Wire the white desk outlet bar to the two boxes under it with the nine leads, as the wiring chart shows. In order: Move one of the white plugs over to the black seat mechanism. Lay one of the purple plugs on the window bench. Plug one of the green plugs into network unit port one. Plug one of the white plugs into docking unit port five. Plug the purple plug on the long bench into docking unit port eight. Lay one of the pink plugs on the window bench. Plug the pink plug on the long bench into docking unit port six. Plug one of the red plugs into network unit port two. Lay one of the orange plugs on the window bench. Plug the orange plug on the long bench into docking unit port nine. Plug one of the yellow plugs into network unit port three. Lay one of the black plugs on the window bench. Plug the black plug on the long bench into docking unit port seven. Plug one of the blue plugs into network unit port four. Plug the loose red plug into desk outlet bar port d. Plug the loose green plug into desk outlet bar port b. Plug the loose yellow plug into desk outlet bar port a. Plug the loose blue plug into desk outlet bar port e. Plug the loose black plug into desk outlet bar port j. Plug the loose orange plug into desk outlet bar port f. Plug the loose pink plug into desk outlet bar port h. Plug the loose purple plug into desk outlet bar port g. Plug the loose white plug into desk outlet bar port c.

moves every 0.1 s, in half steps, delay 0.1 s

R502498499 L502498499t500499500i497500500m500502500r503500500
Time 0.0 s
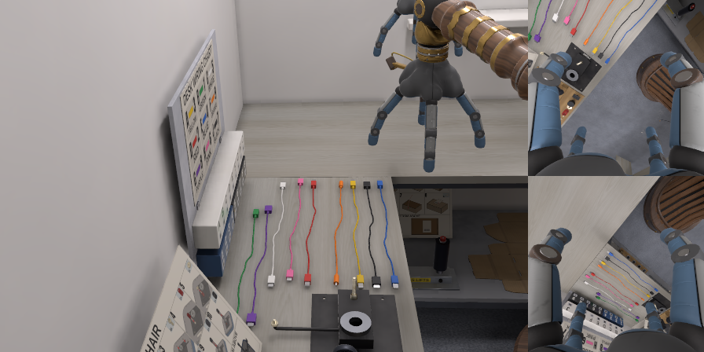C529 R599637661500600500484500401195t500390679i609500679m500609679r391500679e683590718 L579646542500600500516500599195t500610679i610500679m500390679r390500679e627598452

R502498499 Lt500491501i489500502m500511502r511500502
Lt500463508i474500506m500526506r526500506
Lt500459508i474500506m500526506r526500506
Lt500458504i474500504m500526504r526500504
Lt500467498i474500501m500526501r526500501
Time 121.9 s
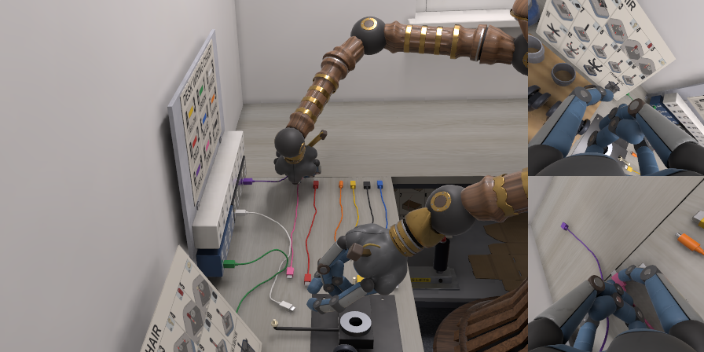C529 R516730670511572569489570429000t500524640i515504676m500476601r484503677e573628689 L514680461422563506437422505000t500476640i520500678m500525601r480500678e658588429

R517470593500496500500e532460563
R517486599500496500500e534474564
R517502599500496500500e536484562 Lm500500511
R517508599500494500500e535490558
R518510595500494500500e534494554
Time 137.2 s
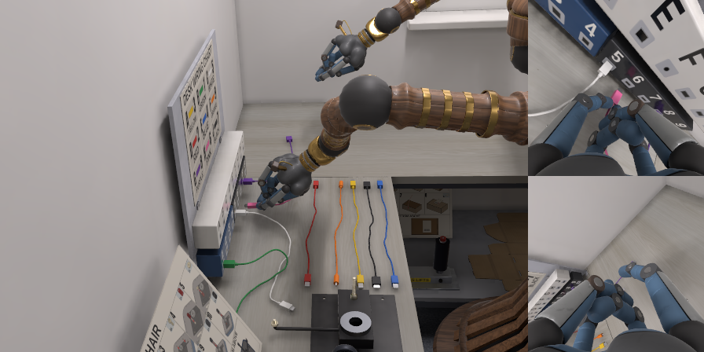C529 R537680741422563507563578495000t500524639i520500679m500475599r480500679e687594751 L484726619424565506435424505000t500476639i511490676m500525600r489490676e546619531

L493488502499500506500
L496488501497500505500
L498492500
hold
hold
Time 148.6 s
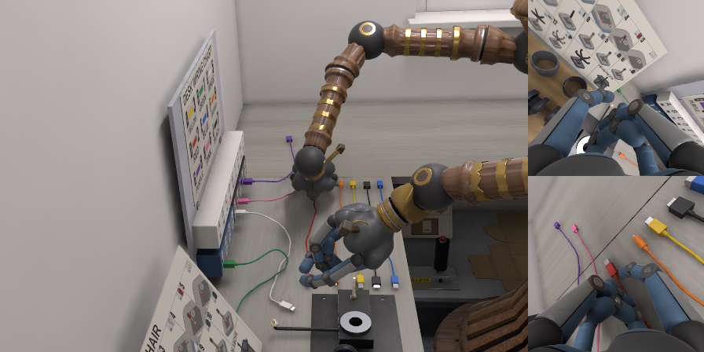C529 R526737651509568572492573432000t500525639i520500679m500474597r480500679e568632675 L512680476422563503437422502000t500475639i517499679m500525599r483500679e650596426

R502514507
R503518505r499502500e498508491
R503518505i501505501r497506501e498506491
Ri502511502r495511502e500510500
Ri504517504r492517504
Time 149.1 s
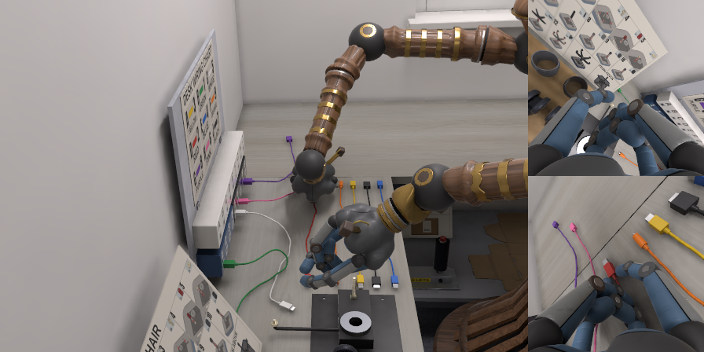C529 R526738652509568573492573433000t500525638i518495677m500475598r482495677e567633674 L512680476422563503437422502000t500476638i517499679m500525599r483500679e650596425

Ri505518504r490518505
Ri508518504r489518505
Ri486503495r512503497
Ri478503486r522503486
hold
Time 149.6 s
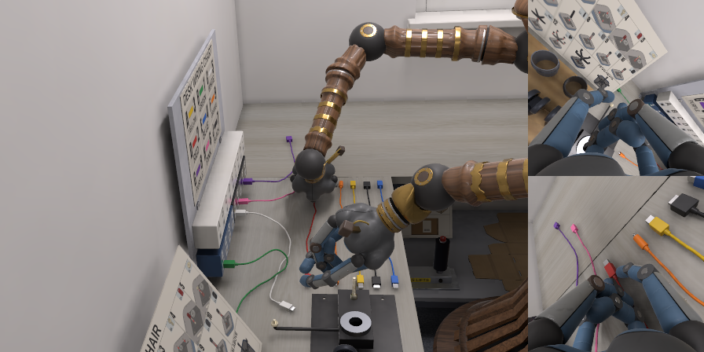C529 R526738652509568573492574433000t500525638i510495676m500475598r488495676e567633674 L512680476422563503437422502000t500475639i517499679m500525598r483500679e649596425

Lm500500512
hold
hold
L501498502
hold
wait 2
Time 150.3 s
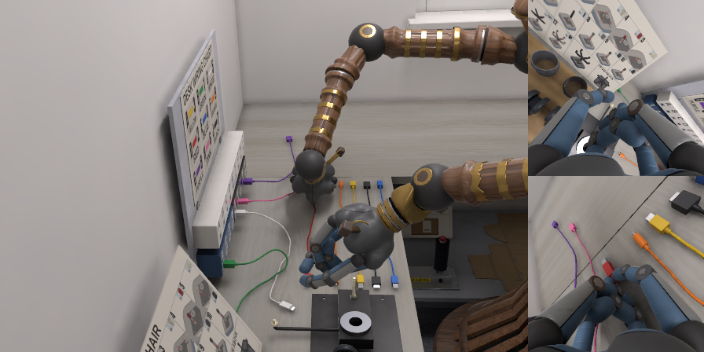C529 R526738652509568573492573432000t500525638i510495675m500475598r488495675e567633674 L512680476422563503437422502000t500475639i517499679m500525598r483500679e650596425

R505506503
R505504505
R504498509m500500512
R505492512
R505490514i485502489r516503489
R505488512i484500488r516500489
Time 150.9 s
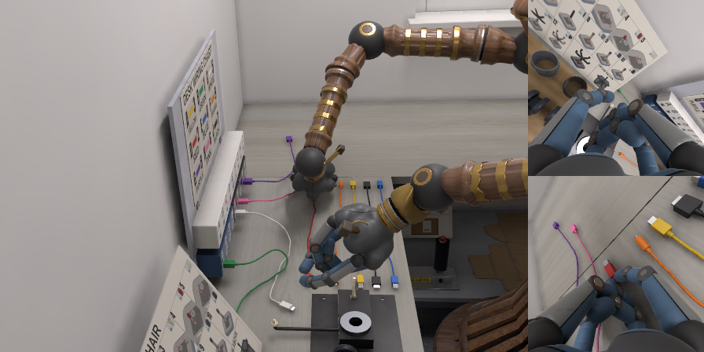C529 R527737654509568572492573432000t500525638i510500675m500475598r488500675e568631677 L511680476422563503437422502000t500475638i517499679m500525599r483500679e650596425

R503486505500498500500i482499488
R502486499500496500500i482500487
R502484492500490500500i481501487
R501480488500482500500i481501486
R500474484500476500500e500470490
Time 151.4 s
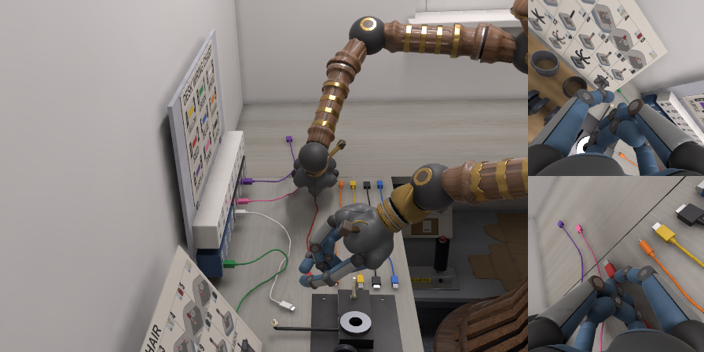C529 R526733653503569573498573432000t500525639i510500674m500475598r488500675e569628677 L511680476422563503437422502000t500475639i517499679m500525598r483500679e650596425

R499470479500474500500
R495468470500470500500
R491470461500466500500
R488474448500464500500
R484478438500462502500e496480466
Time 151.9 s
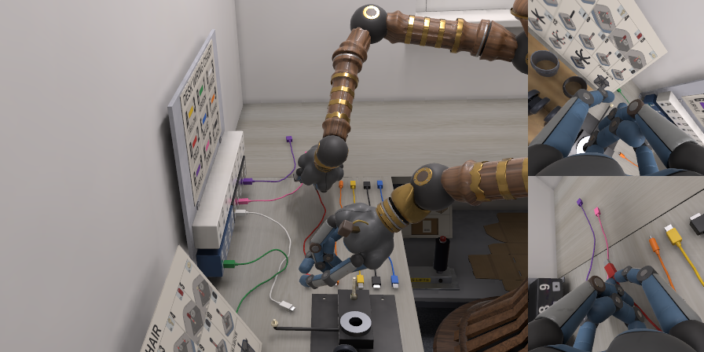C529 R523725643481568571518573434000t500525638i510500674m500475598r488500675e569619674 L512680476422563503437422502000t500475638i517499679m500525598r483500679e650596426

R481486434500466502500e494484457
R479492433500468500500e494490457
R477494435500470500500e493498459
R479496435500472502500e494502464
R481496436500472502500e495502462
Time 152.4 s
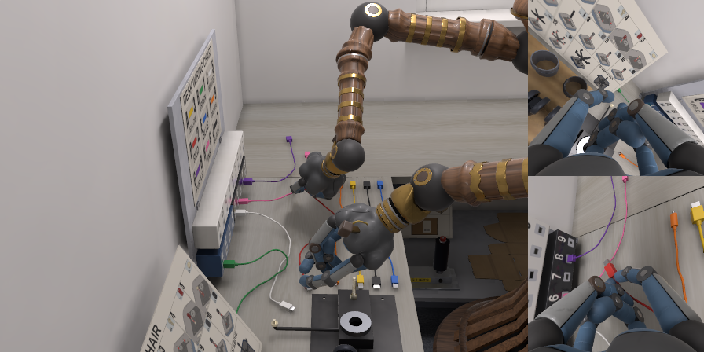C529 R515723622459568561538573444000t500525638i510500674m500475598r488500675e567616663 L511680476422563503437422502000t500475639i517499679m500525598r483500679e650596426

R481496436500472502500e496500464
R479494435500470502500e497498468
R478494437500470500500e497500468
R478494437500472500500e498500473
R478496437500472502500e498502473
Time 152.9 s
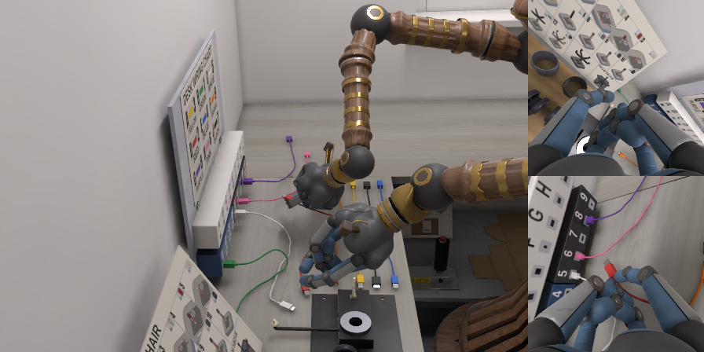C529 R509722605446567550550574455000t500525638i510500674m500475598r488500675e567615654 L512680476422563503437422502000t500475638i517499679m500525598r483500679e650596426

R479496435500472502500e498502473
R478494437500472502500e500500475
R478494437498470501500e500500475
R478494437498470501500
R476494437500470502500
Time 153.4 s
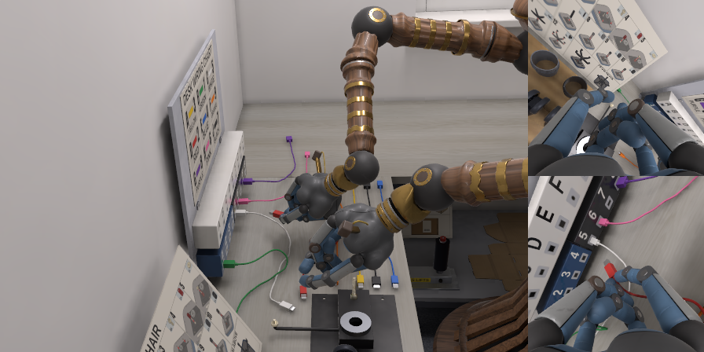C529 R502721587434567533560574470000t500525638i510500674m500475598r488500675e567615648 L511680476422563503437422502000t500475639i517499679m500525598r483500679e650596426

R476494437500472502500
R476494437498472501500e500502482
R476494437498470501500
R475496440500472502500
R474500446500474500500
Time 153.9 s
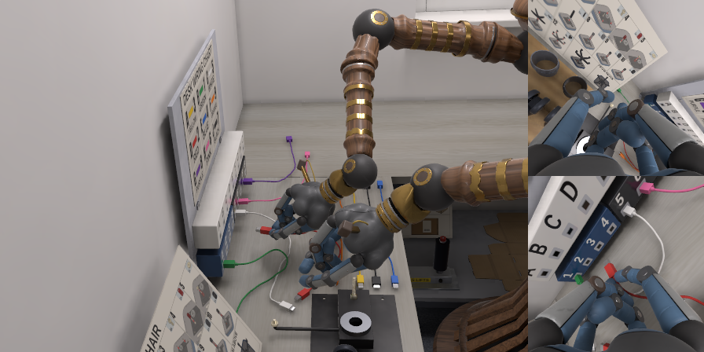C529 R494720568427566515565575487000t500525638i510500674m500475598r488500675e567616643 L512680476422563503437422502000t500475639i517499679m500525598r483500679e650596426

R469506459498480500500
R465510473498486501500
R466512488498492501500e498518491
R467514498e498520491
R472516504
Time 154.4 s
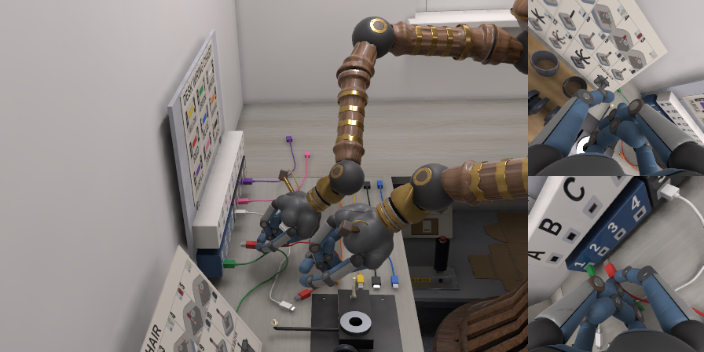C529 R485724561426567507566575494000t500525638i510500674m500475598r488500675e566620640 L511680476422563503437422502000t500475638i517499679m500525598r483500679e650596426

R476514505e495534503
R483506504e495536511
R491504504e497528512
R498500501500498502500e498518501
R502498500
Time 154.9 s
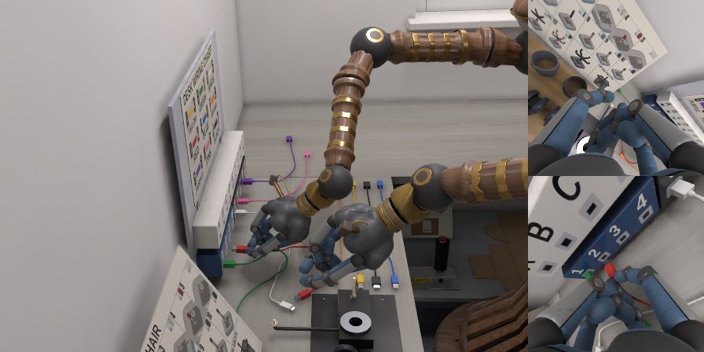C529 R480726562425566506566575495000t500525638i510500674m500475597r488500675e565626642 L511680476422563503437422502000t500475639i517499679m500525598r483500679e650596426

hold
hold
R501498502
hold
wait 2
R495498505499496498500
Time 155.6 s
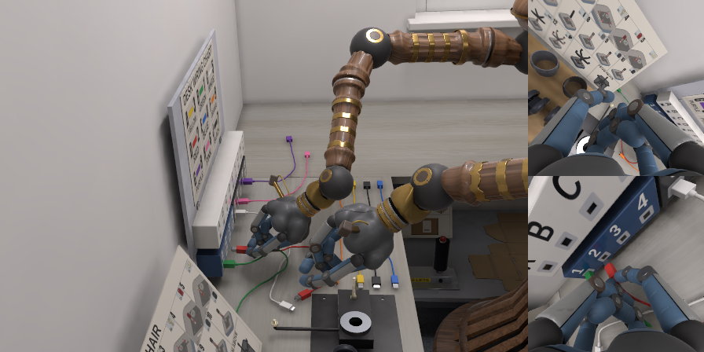C529 R480726562425566506566575495000t500525638i510500674m500475597r488500675e565627642 L511680476422563503437422502000t500475638i517499679m500525598r483500679e650596426

R486498507499494494500
R482496508499496496500
R483496504499496498500
R487496503
R493496502500500500500
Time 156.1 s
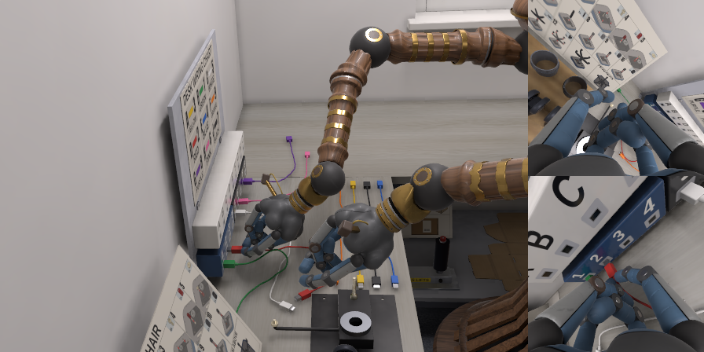C529 R476726562427569502569573497000t500525638i510501674m500475598r487501675e565627644 L511680476422563503437422502000t500475639i517499679m500526597r483500679e650596426

R497496503
hold
hold
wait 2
R495496503
R491496504
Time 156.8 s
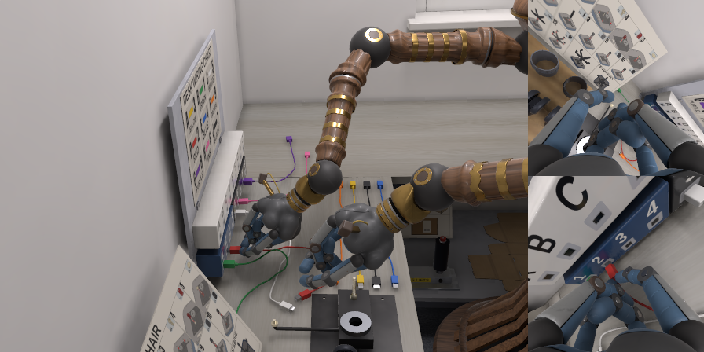C529 R475726562428569503569572497000t500525638i510502674m500475598r487502675e565627644 L512680476422563503437422502000t500475639i517499679m500525598r483500679e650596426

R485494504
R481490504
R476490505
R472490506i482496487r517494489
R474492506i482494487
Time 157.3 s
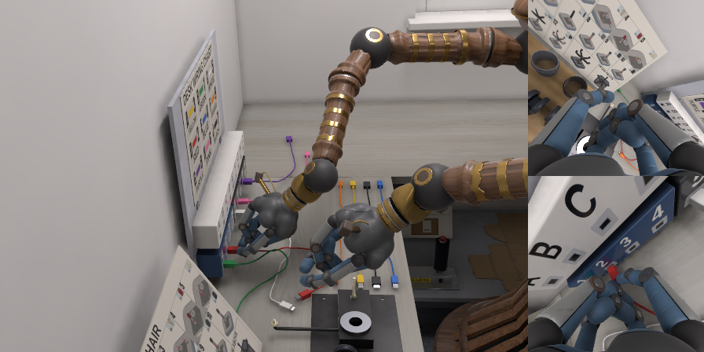C529 R472724562428569502569572497000t500525638i510507673m500475598r487507675e565627644 L512680476422563503437422502000t500475638i517499679m500525598r483500679e650596426

R476494506i481494487r517492489
R478496507
hold
R488500505
R499504506
